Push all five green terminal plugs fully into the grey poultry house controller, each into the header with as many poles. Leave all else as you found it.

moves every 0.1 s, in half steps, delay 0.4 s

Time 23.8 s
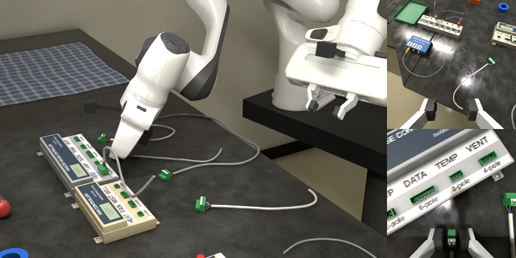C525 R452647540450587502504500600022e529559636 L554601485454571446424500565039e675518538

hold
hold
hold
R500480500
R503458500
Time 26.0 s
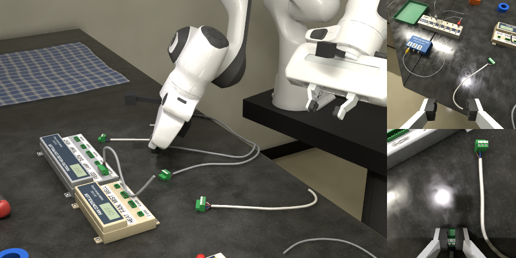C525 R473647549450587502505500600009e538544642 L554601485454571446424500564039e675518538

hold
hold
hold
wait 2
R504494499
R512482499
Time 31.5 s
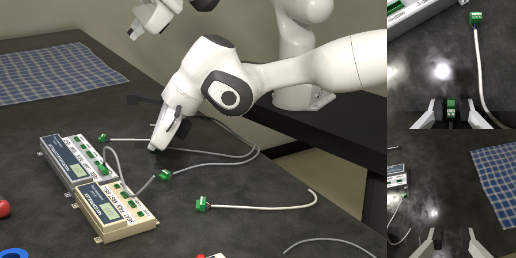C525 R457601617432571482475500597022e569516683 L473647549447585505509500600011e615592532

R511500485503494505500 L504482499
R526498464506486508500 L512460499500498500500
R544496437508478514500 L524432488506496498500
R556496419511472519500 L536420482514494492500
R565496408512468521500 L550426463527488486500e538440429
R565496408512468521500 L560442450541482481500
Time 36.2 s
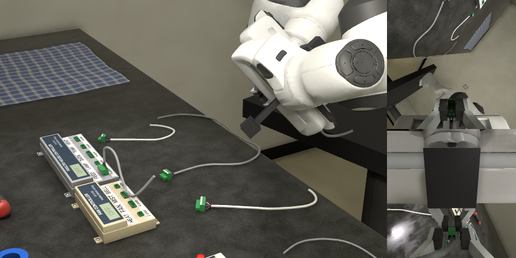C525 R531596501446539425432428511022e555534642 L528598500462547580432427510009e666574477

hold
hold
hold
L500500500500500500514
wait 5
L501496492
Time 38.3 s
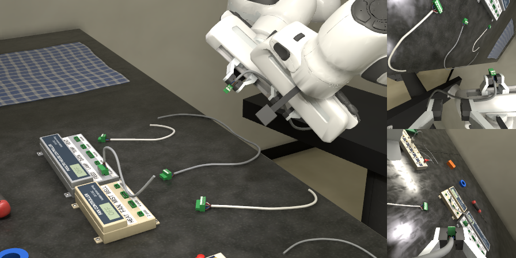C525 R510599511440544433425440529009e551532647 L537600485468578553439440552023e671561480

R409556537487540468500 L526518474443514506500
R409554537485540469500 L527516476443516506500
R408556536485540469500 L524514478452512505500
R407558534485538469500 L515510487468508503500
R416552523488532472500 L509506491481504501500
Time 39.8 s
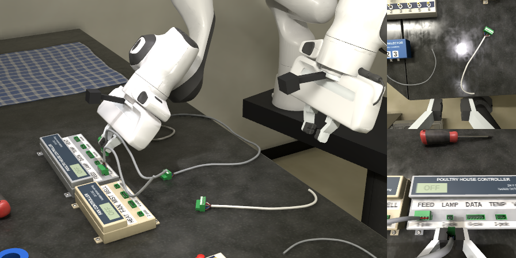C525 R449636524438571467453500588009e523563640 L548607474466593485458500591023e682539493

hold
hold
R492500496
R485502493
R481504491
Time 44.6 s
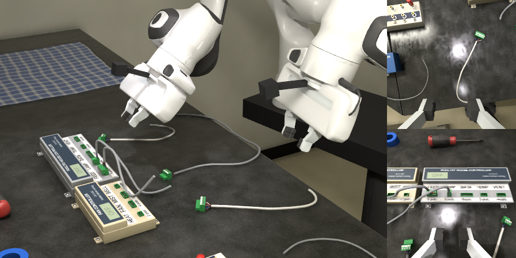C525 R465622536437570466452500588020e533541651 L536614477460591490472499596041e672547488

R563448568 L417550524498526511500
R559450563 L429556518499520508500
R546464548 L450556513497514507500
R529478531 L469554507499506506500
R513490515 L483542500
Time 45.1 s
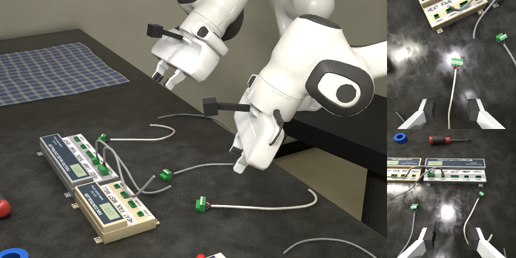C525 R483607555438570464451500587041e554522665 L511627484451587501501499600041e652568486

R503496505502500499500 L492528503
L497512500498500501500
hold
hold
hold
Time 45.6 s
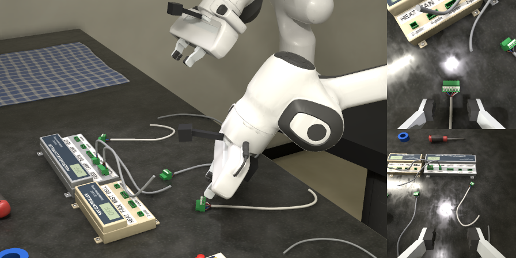C525 R490601562438570465451500587041e566518671 L503640486449586504507499600041e644579488

L491506501
L484512502500500497500
L481524504
L483528500
L487526502
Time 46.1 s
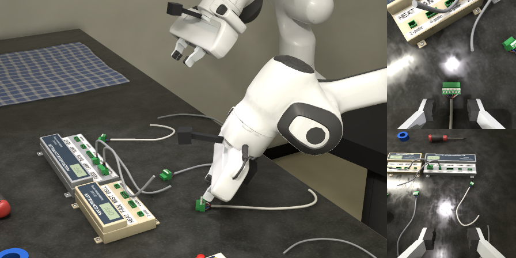C525 R490601562438571465451500587041e566518671 L502640486448586504507500600041e643579489

L490518502
hold
L499502498
hold
L500500500500500500460
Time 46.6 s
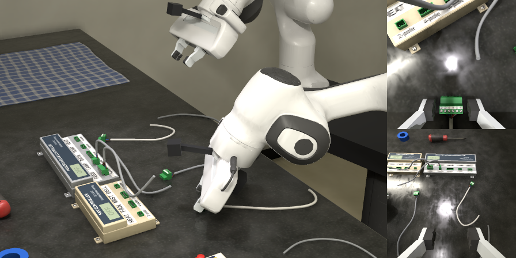C525 R490601562438571465451500587041e566518671 L498647487450586504508500600041e638585492

hold
hold
hold
hold
hold
hold
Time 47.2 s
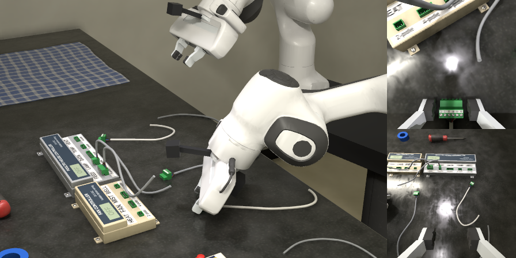C525 R490601562438571465451500587041e566518671 L498647487450586504508500600029e638585492

hold
L504482499
L510460500
L520430501507496495500
L528418505516494491500e530460484
L532424507530486486500
R502500496500498500500 L535442512541482481500
R509500489502492506500 L534454517545480478500
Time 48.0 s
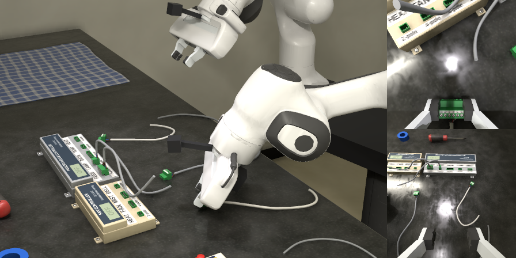C525 R490601562438571465451500587041e566518671 L499641487450586504507499600029e641579491

R522496475506484515500 L534460517545480478500
R538494456510472525500 L533464516547480479500
R550494443515462531500 L532464517547478479500
R554496438515458536500 L530462515547478477500
R554494435515456536500 L532460517547480477500
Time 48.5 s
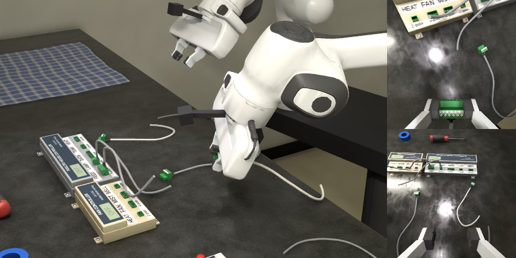C525 R492601560437569463447497585041e565518670 L508623490461588526488467594029e648574487

R554494435515458536500 L532460514547480479500
R557494435514458537500 L530462515547480479500e525516480
R559494434514456537500 L530462515547480479500
R558492432515458536500 L530462515547478479500
R558492430514460534500 L529460514547478479500
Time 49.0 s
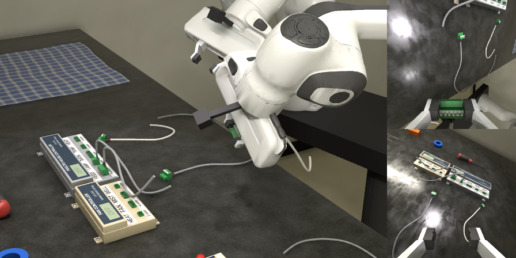C525 R506599544434554448426466557041e563520665 L517613495469577555461436567029e653574483

R557492425512464531500e473522468 L528462515545480480500
R550492428508474521500 L521472509534486486500
R540488435502486510500 L515482507523492491500
R532488438501494504500 L505492504512496496500
R529490440 L502498499
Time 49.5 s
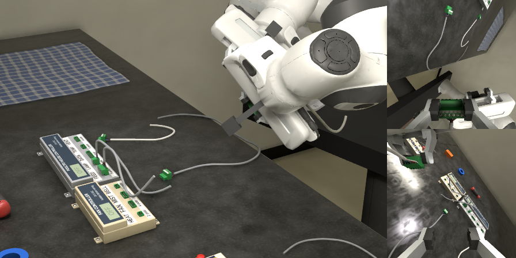C525 R522597525443541429428434520041e557524657 L525602499467554577437426525029e662577478

R522490455
R514494471499500498500
R504496488
R500500497
hold
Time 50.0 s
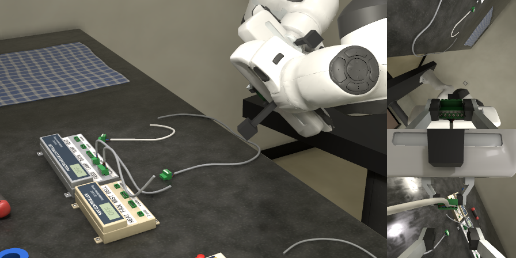C525 R532595507447539425432427510041e553530648 L528598500465545582432427510029e665578476

hold
hold
hold
R498502494
R496502488
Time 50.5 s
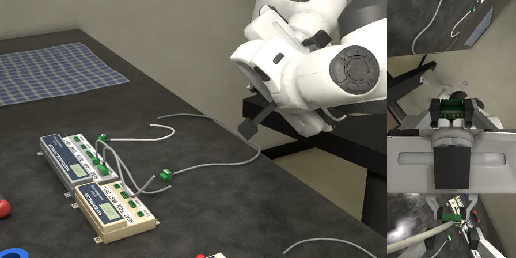C525 R533594505447539425432427510041e553531647 L528598500465545582432427511029e665578476

R493504483
R490506483
R492508486
R495504489
hold
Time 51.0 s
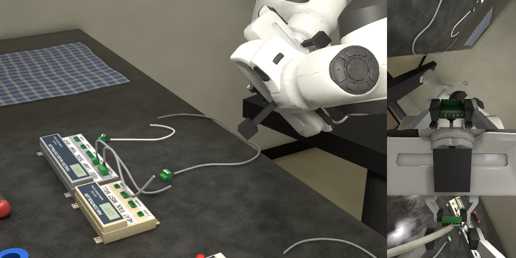C525 R533594503447539425432427510041e552533645 L528598500465545582432427511029e665578476

hold
R500500500498500501460
R500500500
R500500500500500500500
hold
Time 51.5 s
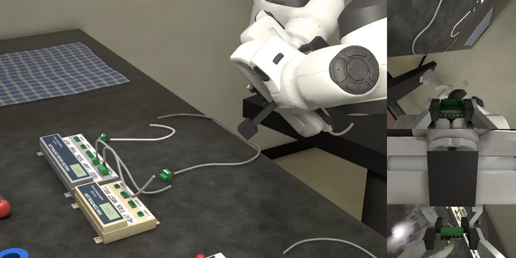C525 R531596500447539425432427510041e551535643 L528598500465545582432427511029e665578476

R500500500
hold
hold
hold
L500500500500500500514
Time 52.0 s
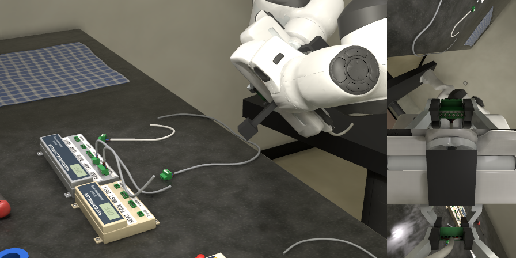C525 R531595500446539425432427511029e551535643 L528598500465545582432427511029e665578476

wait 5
L501498492
L504494478
R492496506 L510490461491498501500
R477490516 L520490449477496502500
R454492532498504497500 L528494456460494502500
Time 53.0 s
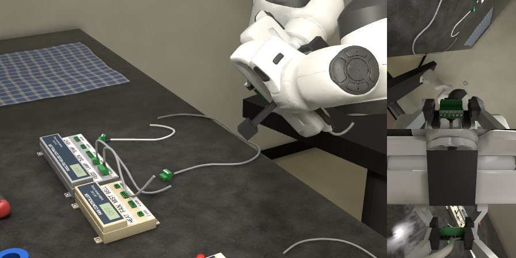C525 R531595500447539425432427511029e551535643 L528598500465545582432427511043e665578476

R431504544496512488500 L530504476447492501500
R414518551492522481500e480494524 L531510493441492503500
R410534549490530475500 L533510494439492504500
R412546545488534472500 L533510491439490504500
R415550546488536472500 L533508494439490504500e538418544
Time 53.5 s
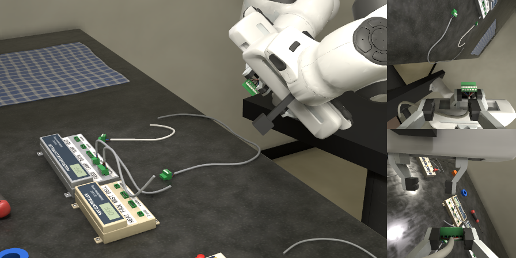C525 R521595507445540427430430515029e550532647 L534597489461565565432432527043e672567477

R413550547489536471500 L533508494438490502500
R413548547488536469500 L531508493439490504500
R411548548486536470500 L531506493441492503500
R415548546488534472500 L533506491441490503500
R413550547488534472500e458524510 L531506493441490503500
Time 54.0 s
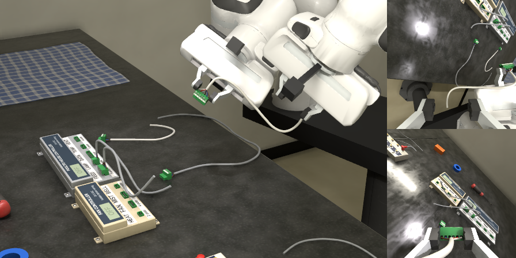C525 R497607519435548441424454546029e543534650 L543600487455588515430455555043e683544488

R414548548486536470500 L531504495441492503500
R413548544486534470500 L527504493448492502500
R414548538489532474500 L520502493464494501500
R418546526491528477500 L509502496480498499500
R426542510494520485500 L505502497492498499500
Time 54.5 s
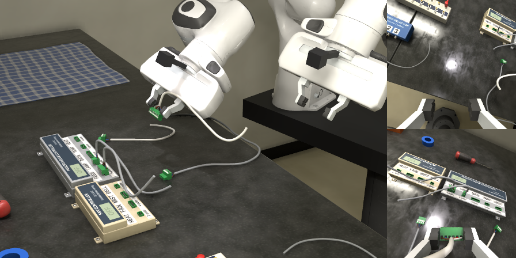C525 R472620532433561457436483575029e532540653 L551601486453579462426488566043e682522518

R438536495495510493500
R446532482
R457524477498500501500
R471516479
R482508488
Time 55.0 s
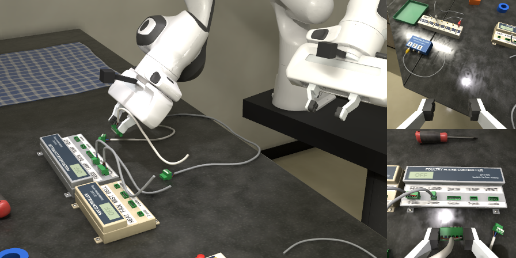C525 R451632538438571467453500588029e522552652 L555602485454571446424500565043e678518532

L498500501
hold
hold
hold
hold
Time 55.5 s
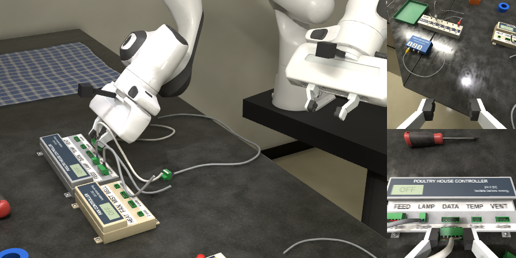C525 R443637534437570467453500588029e518561648 L554602485454571446424500565043e678519531

R495500496
R490500493
R483502490
R482502488
R487506492
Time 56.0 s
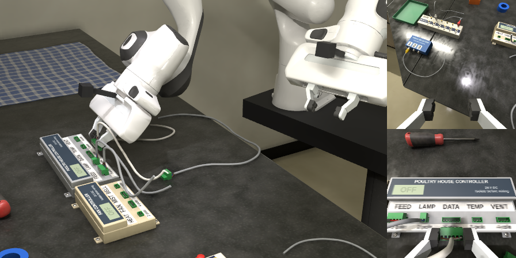C525 R443636534437570467453500588029e518561648 L554601485454571446424500565043e678519531

R492508496
R496508498 L502498499
R499510498
R500508500e495508503 L500500500
R500512503
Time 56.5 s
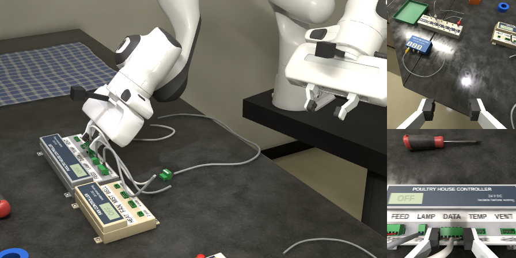C525 R439637531437570467453500588029e517566646 L554601485454571446424500565043e678519531

R500516503
R501518502
R501520502
hold
hold
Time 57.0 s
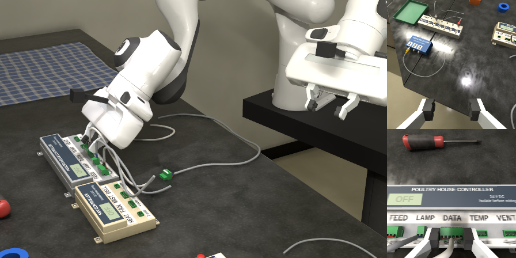C525 R439638531437570466453501588029e516567646 L554601485454571446424500565043e678518531

R500514503
R498508501
R497502502
R497496502
hold
R498500501
R500506500
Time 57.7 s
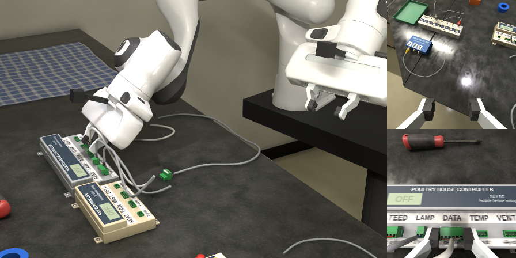C525 R439638531437570466453500588029e516567646 L554601485454571446424500565043e678518531

R502508499
R502510499
R502514499
R500516500
R501518502
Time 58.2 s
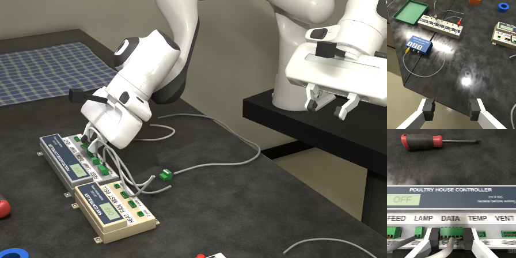C525 R439638532437570467453500588029e516567646 L554601485454571446424500565043e678518531

hold
hold
R502512499
R502508499
R502500499
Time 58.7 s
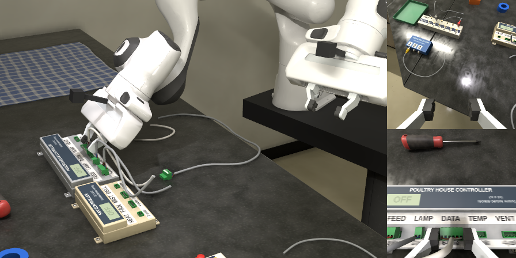C525 R439639532437570466453500588029e516567646 L554601485454571446424500565043e678518531

R502496499
hold
R502500499
R503504500
R501508502
R501510502
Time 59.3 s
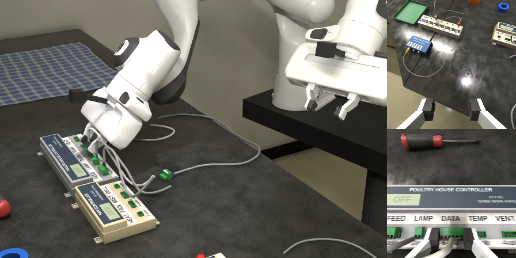C525 R439638532437570467453500588029e516567646 L554601485454571446424500565043e678518531

R501512502
R501514502
R501516502
hold
hold
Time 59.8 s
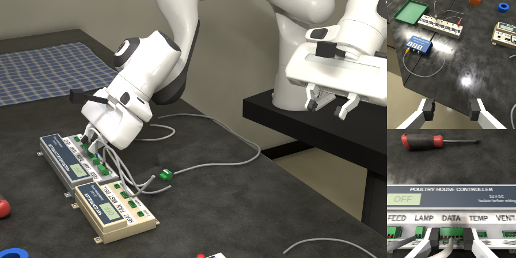C525 R439639532437570466453500588029e516567646 L554601485454571446424500565043e678518531

R501518502
R501522502
R501526502
R501530502
R502532503
R502534503
R502536503
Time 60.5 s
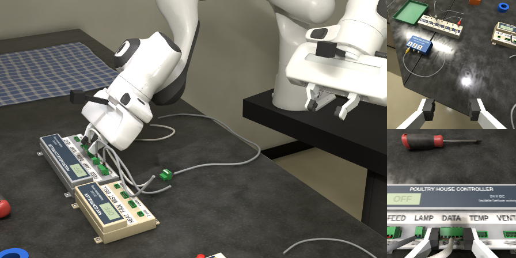C525 R439639531437569466453500588030e516567646 L554601485454571446424500565043e678518531

R502538503
hold
R505534504
hold
hold
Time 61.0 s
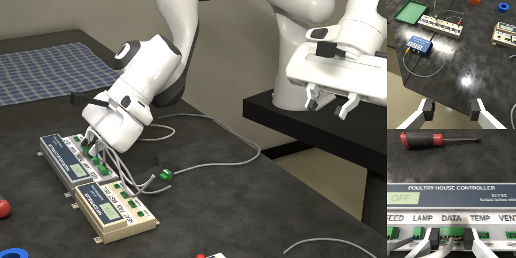C525 R439641531436569466453500588030e516568646 L554601485454571446424500565043e678518531

R502530503
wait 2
R502514503
R503502500
R503500500
R503500500502500499510
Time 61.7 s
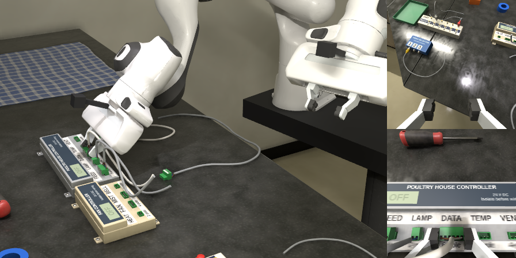C525 R439641531436569466453500588030e516568645 L554601485454571446424500565043e678518531

R503498500502500499506
hold
hold
hold
hold
hold
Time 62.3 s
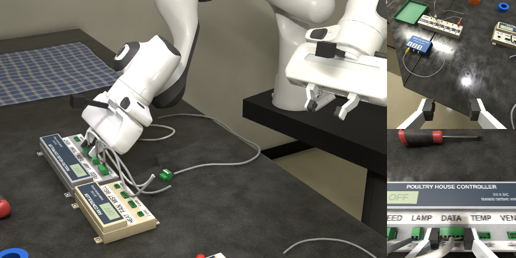C525 R439641531437570467453500588030e516568645 L554601485454571446424500565043e678518531

hold
R498498501
R496484501
R493470497
R496476498
hold
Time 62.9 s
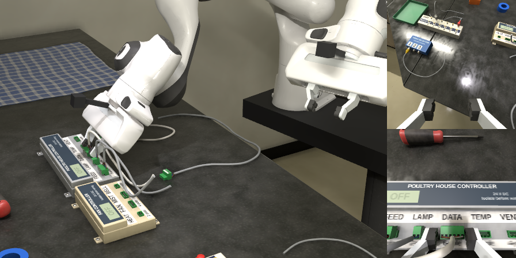C525 R439641532437570467453500588036e516568646 L554601485454571446424500565043e678518531

hold
R500498500499500498487
R500498500
R498500501500500500500
hold
